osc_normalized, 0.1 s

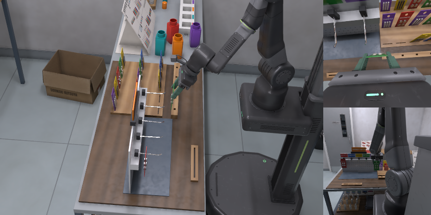R 488 99 197, 45 1 -89, 2 -100 1, 54. Base. Camera 491 1485 1375, 3 -73 -68, -100 -7 4

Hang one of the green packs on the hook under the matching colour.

[-0.008, 0.055, 0.026, 0.002, -0.022, -0.001, 0.11, 0.000, 0.000, 0.000]
